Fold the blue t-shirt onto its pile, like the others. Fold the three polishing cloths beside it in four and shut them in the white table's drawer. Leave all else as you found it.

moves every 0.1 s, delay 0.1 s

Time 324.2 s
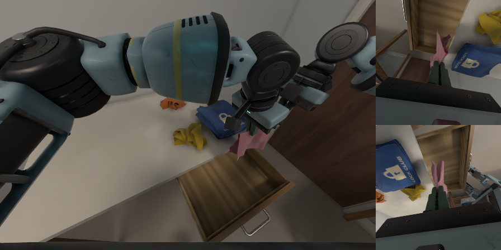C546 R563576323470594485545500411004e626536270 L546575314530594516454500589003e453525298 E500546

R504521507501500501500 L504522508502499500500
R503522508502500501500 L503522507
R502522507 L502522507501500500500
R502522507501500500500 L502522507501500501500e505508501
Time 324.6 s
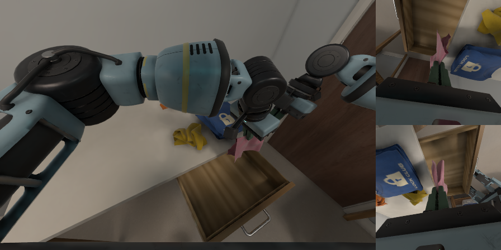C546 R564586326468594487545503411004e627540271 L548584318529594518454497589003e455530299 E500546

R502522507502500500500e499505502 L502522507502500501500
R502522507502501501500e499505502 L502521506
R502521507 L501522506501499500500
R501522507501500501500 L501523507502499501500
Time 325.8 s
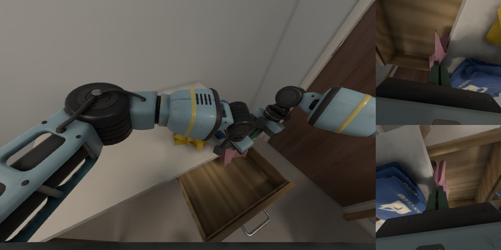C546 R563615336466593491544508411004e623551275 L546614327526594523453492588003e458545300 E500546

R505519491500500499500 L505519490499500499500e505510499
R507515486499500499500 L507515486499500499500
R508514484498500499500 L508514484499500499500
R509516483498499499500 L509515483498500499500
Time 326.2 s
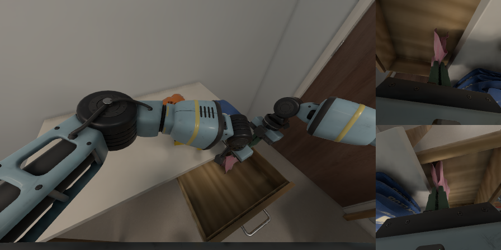C546 R565623331467594490544507411004e624554274 L549622323527594522453493588003e460549299 E500546

R509515483498499499500 L509514483497501499500
R509514484497500499500 L508513483497501499500
R507510487498500499500 L507510486498500499500
R505507490498499499500 L505508490499500499500
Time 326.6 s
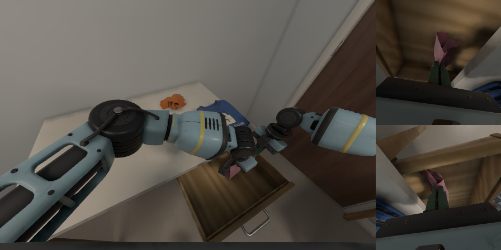C546 R569629324468594487545503411004e627556270 L552628315529594518454497589003e462554298 E500546

R502504494 L503504495
hold
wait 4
R500499501
hold
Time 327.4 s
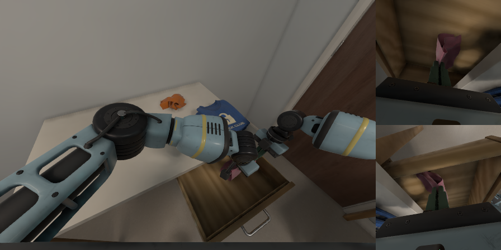C546 R570631322469594485546501411004e628556268 L553629314530594518454498589003e464555297 E500546

hold
hold
R501502497 L501502497499500500500
R503505494 L503504494
R505508490499500499500 L505507490498501499500
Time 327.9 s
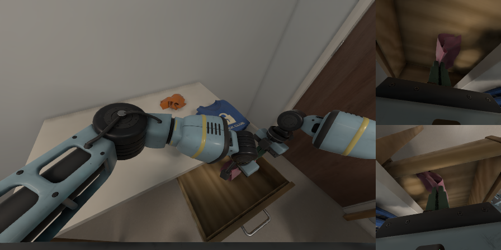C546 R570631322469594485546501411004e628556268 L554629313530594517454499589003e464556297 E500546

R507510488498500499500 L506510488498501499500
R507511487497500499500 L506511487498500499500
R506511487497500499500e503499496 L507510487497500499500
R506511487498500498500 L507511487497501498500e502518496
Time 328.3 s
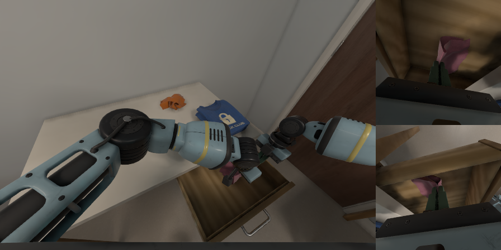C546 R573635317470594483546498411004e630558266 L556633308531594514454502589003e465559296 E500546

R507512488498500498500 L506511488497501498500
R506513488497499499500 L505512488
R506513488498499499500 L507512488498501499500e504515495
R506512489498500499500 L506512488498501499500e501521494
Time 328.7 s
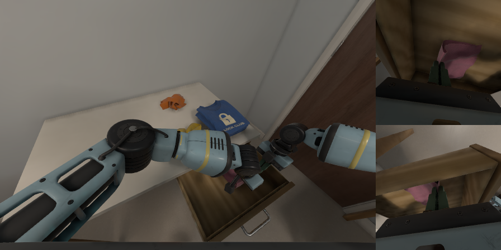C546 R575641311472594479547494412004e631558264 L559639303533594510455506589003e467565294 E500546

R505513489498500499500 L505512489498500499500
R504511492498500499500 L504510492498500499500
R503507494 L503507494
R502504497 L502504496499500499500
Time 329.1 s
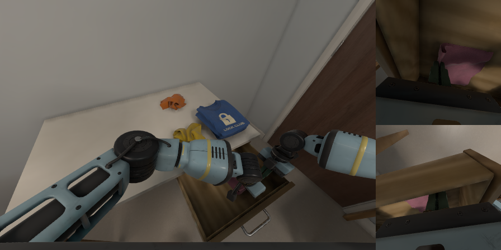C546 R578646307474594476547491412004e632560263 L561644298534594507456510589003e468572292 E500546

hold
hold
hold
R500500500499499500518 L501501500501500500519
R500500499 Le501505498
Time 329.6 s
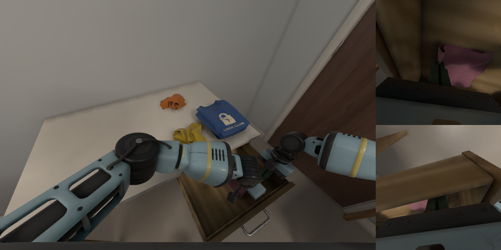C546 R578647306474594476547491412004e632560262 L562645297535593506456511589003e468573292 E500546

hold
R501500499
hold
hold
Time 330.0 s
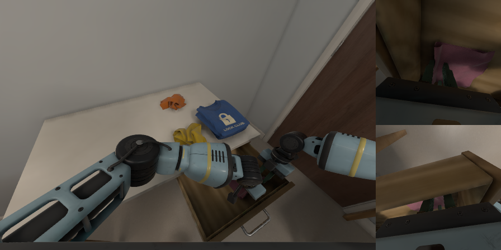C546 R578647306474593475547490413022e632560262 L562645297535593507456510589022e468575291 E500546

hold
hold
R501500499499500499500 L501500498e500504499
R502501497 L502501496499500500500e500508497
R503501495499499499500 L503501493498500500500e500510496
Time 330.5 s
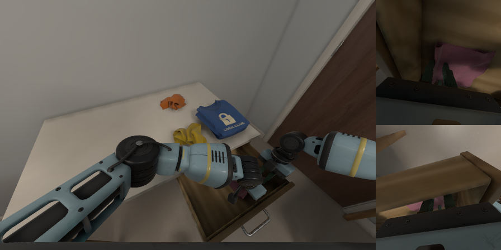C546 R579647305475593474547489413022e632560262 L562645297535593506456510589022e468575291 E500546

R504500493498499499500 L504500492498500499500e500509496
R504500492497500498500 L504500491497501498500
R504499492497500498500 L504499492497501499500
R503499493498499499500 L503499494498500499500
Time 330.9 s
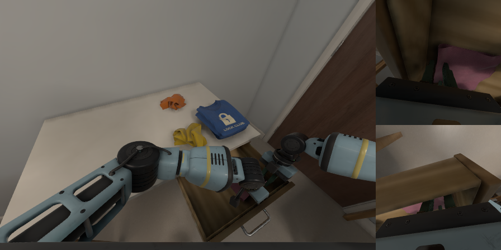C546 R580647302477593471548485413022e632560262 L564645293537593502457515589022e468579290 E500546

R503499495 L503499495498500499500
R501499498499500500500
R500500499
R500500500
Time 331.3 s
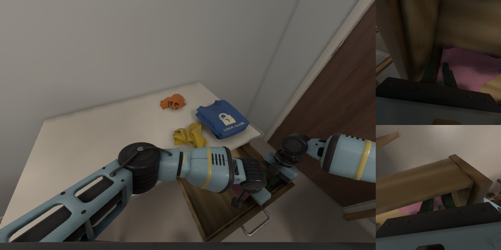C546 R581646300478593469548483414022e633560261 L565645292538593500457517589022e468579289 E500546

hold
R500499501 L500498500
R500492501501500500500 L499492501501500500500
R499484501502501501500 L498484502503500501500
R498474503504501502500 L496474503504499502500
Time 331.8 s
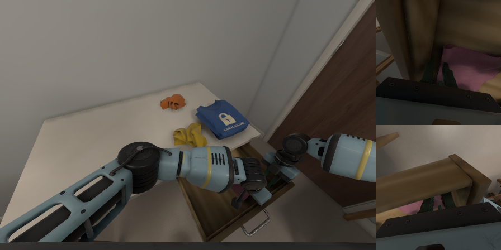C546 R581645300478593470548483414022e633559260 L564643292538593501457517589022e468579289 E500546

R497467505505501502503 L493467504504499502503
R496465508504501502500 L489465505504499502500
R494466511504501503500 L485466506504499502500e489475512
R492467513504500503500 L483467509504500502500
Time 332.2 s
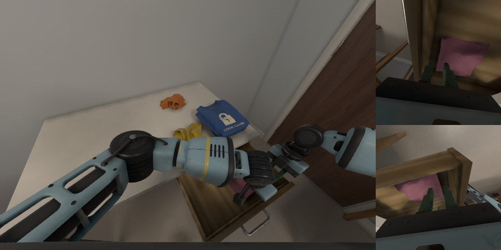C546 R580632303475594476547490412025e636555256 L561630293535593507456510589025e465571294 E500546

R490468514503500502503e499489504 L482468511504500502503
R484470514503501501500e495489511 L481470512503499502500
R480473514503501501500 L480473514503499502500
R482479511502500501500 L484480513
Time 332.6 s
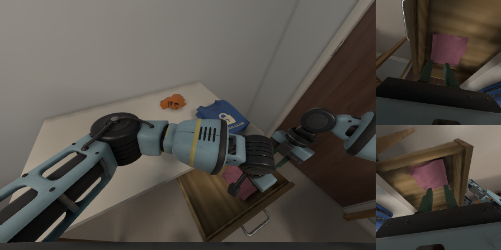C546 R575617309471594482546497411028e636550257 L553615298532594513455503589028e459561298 E500546

R487486508501500501500 L489487509501500501500
R493494505 L494493505
R498498502
hold
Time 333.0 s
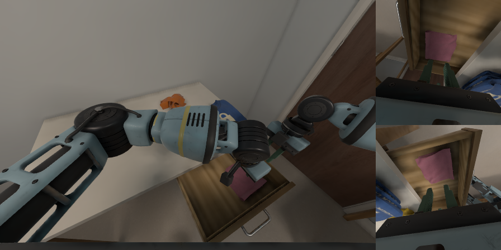C546 R569611313470594484546499411028e634549261 L548609302531594516454500589028e454557300 E500546

hold
R499496501500504500500 L498497498501501499500
R498492501500508499500 L494492497501503498500
R496487502499512498500 L489487497502504496500
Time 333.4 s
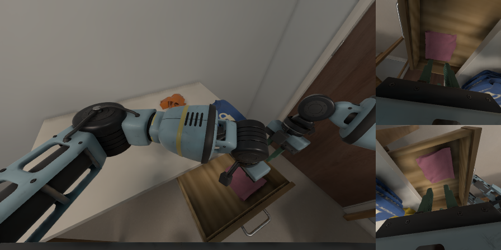C546 R569609313470594485542499409028e633548261 L547608301532593516455500589028e453556300 E500546

R494483504498516497500 L485484497502505495500
R493482504498518497500 L482483497502506494500
R493484503499518497500 L480483497502506494500e469494503
R493485503498517497500 L479484497502506494500e468494502
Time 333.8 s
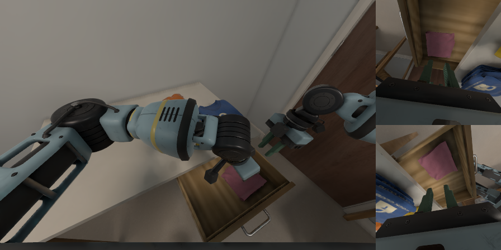C546 R566602314471595490519496402028e633546261 L540601300541590516463500593028e443555302 E500546

R493486504498517497500e496490506 L478485498502506495503
R493489504498518497500 L476486499501506495500
R492490504499518497500 L475486500502506494500
R492493504499517497500 L475488499502506494500
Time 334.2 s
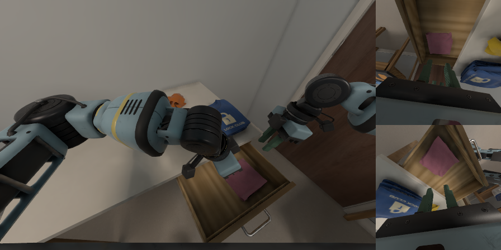C546 R563596316474596495491493401028e632542263 L530593299550586514472500596031e429553302 E500546

R492496504498517497500 L475489499502506495500
R493498504498518498500 L478491499502504496500
R494499503498518498500 L482493500501503496500
R495499502499518498500 L485495500501502496500e477500492
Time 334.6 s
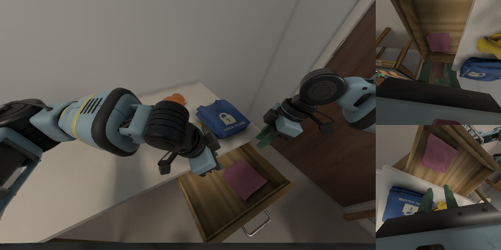C546 R560594318477597500465492407028e630540266 L520589298557581513479499598031e414554299 E500546

R495500502499518499500 L485496500502502496500
R495500502499518499500 L484495501502502496500
R495501502499518499500 L483496501502502497500
R495500502499518499500 L483495501502502496500
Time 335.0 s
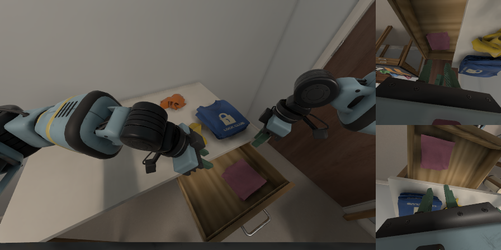C546 R558595319480598504440491420028e629539268 L512587299562577513482497598031e403555296 E500546

R495500502499518499500 L483495502501502496500
R495500502499517499500 L482495503502502496500
R495500502499517499500e495494506 L481496502502502496500
R494500502498518499500 L481496502502502496500
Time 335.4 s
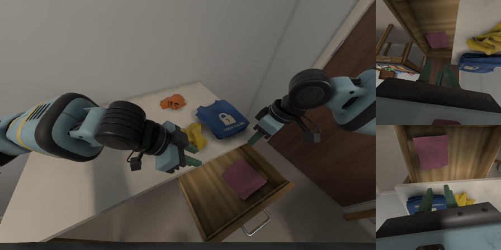C546 R555595320484598507421491440028e627539270 L505585300567573514485495599031e393556290 E500546

R494499502499518499500 L480496503502502497500
R494500502499518499500 L480496503501502497500
R494500502499518499500 L480496504501502496500
R494500502499518499500 L479497504502502496500
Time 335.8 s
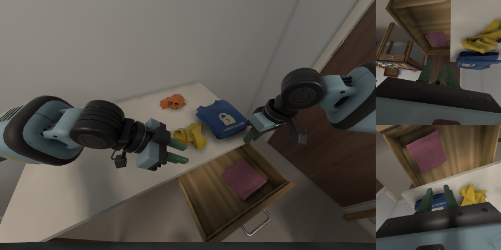C546 R553595321488599510407492464028e625537273 L496583301571569513488494599031e382557283 E500546

R494500502499518499500 L478497504502502496500e478498478
R494500502498518499500 L478496504502502496500
R494500502498518499500e489493509 L478496504502502496500
R494500503499518498500 L477497504502502496500
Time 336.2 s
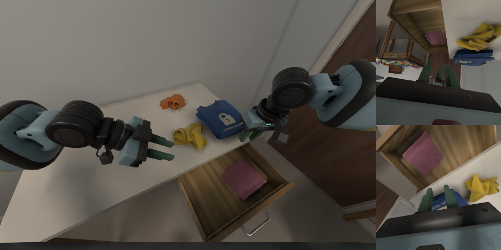C546 R550595322493599510401493491028e621536276 L486582303576564513491491599031e372557273 E500546

R493500502499518498500 L477497504502502496500
R493499502499517499500 L477497505502502497500
R494500502499517499500 L478498505502501497500
R495500502499514499500 L481498504501501497500
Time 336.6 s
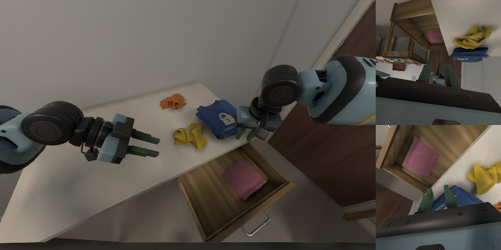C546 R547595322498599510402496519028e617533280 L476580305580559513493488599031e365557263 E500546

R496500501499510500500 L486499502501501498500
R498500500500505500500 L493500501
hold
hold
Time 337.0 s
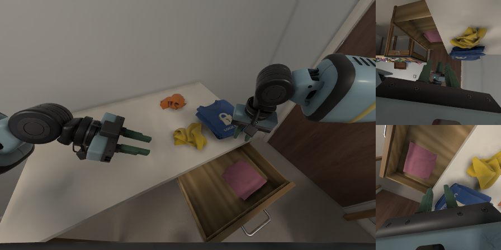C546 R546595323500600509405497531028e614533282 L471580305581557513494487599031e362557257 E500546

hold
B500500501
B500500508
B500500521
B500500536
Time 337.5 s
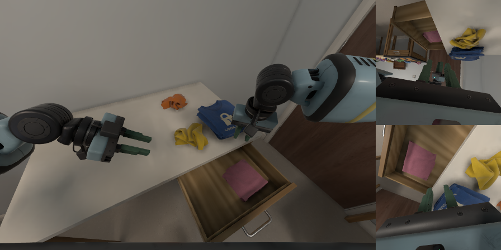C546 R546595323500600510405497531028e615533281 L471580305581557513494487599031e362558258 E500546

L500500500500500499500 B500500549
B500500559
B500500566
B500500569
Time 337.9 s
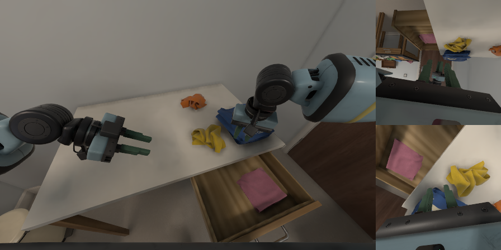C546 R546595323500600509405497531028e616533279 L471580305582556513493487599031e363558260 E500546

B500500569
B500500566
L500500500 B500500559
B500500549
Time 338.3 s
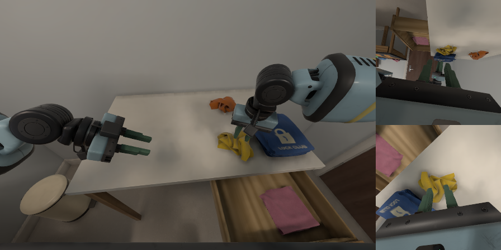C546 R546595323500600509405497531028e616533279 L471580305582556513493487599031e363558260 E500546

B500500537
B500500523
hold
hold
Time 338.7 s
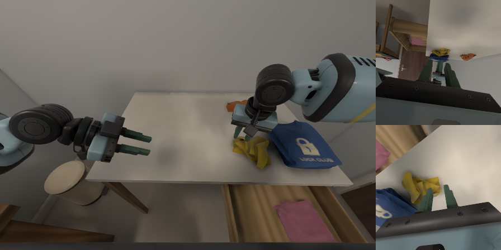C546 R546595323500600509405497531028e615533282 L471580305582556512494487599031e362558257 E500546

hold
hold
hold
R501506498499500500500
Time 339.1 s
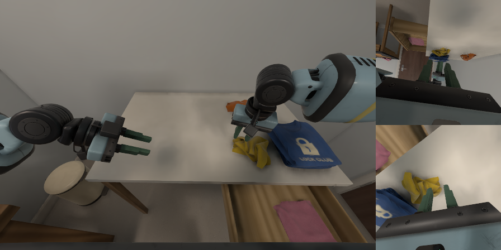C546 R546595323500600510405497531028e614533282 L471580305582556512494487599031e361558257 E500546

R501513497498500500500
R502521495497501500500
R503527494497501500497
R503529495496501500500
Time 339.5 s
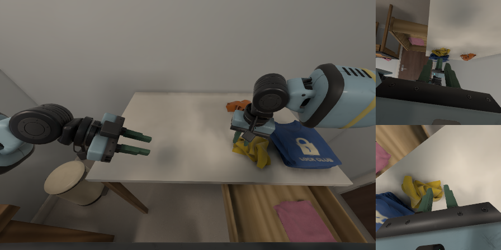C546 R546602321500600506405498532028e615535282 L471580305582556512494487599031e361558257 E500546

R503529496495501500500
R504529499497501500500e499511502
R505528502498501500500e497510503
R504521505
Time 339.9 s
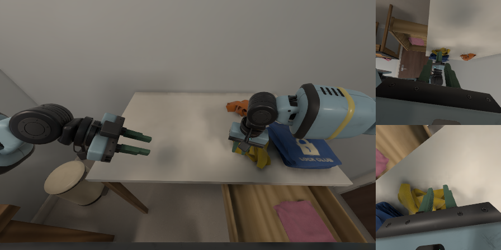C546 R548615320500600500406500533025e615542283 L471580305582556513494487599031e361558257 E500546

R503514507
R501506505
hold
hold
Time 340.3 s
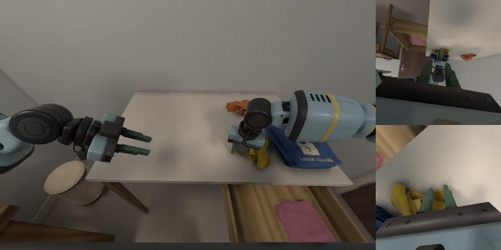C546 R549620322500600500406500534025e614545284 L471580305582556512494487599031e361558257 E500546

R501500502
R502501504
R502501506
R502501507
R502502506
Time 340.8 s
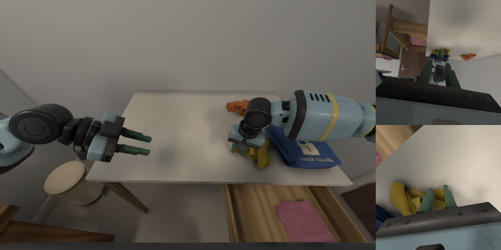C546 R550620324500600500406500534025e614545284 L471580305582556512494487599031e361558257 E500546

R501502505501499500500
hold
R501500501500500500500
hold
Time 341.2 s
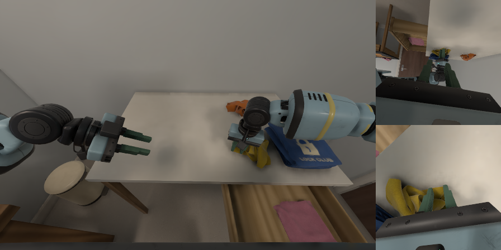C546 R550621326500600501406500533025e613545284 L471580305582556512494487599031e361558257 E500546

R500500500
hold
R500501500
R500502500
R500503500
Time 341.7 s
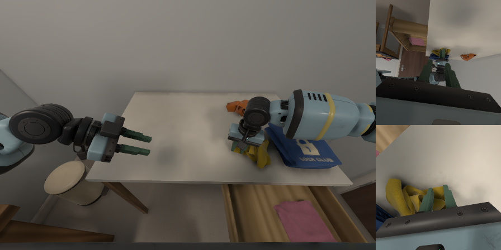C546 R550621326500600500406500533025e613545285 L471580305582556512494487599031e361558257 E500546

R500503500
R500503500
R500503500
R500503500
